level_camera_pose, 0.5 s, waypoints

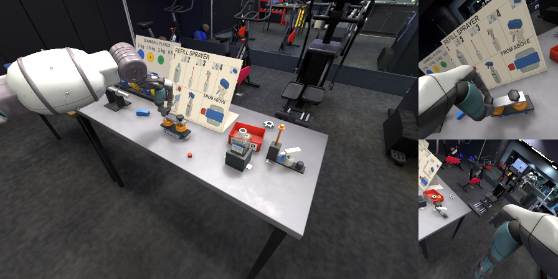R 529 98 121, -1 100 0, 27 0 96, 119, tips 21 -14 152, 30 130 154, 6 130 155. L -179 406 638, -1 100 1, -31 0 -95, 9, tips 21 -38 153, 23 -81 155, 9 -55 79. Base. Head 15 42. Camera 1369, 0 67 74, 100 0 0
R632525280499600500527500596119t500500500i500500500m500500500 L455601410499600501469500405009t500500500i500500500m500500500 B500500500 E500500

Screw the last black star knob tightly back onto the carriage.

R632524280 L455603410499600500433500426000t502478493i503522493m500500501
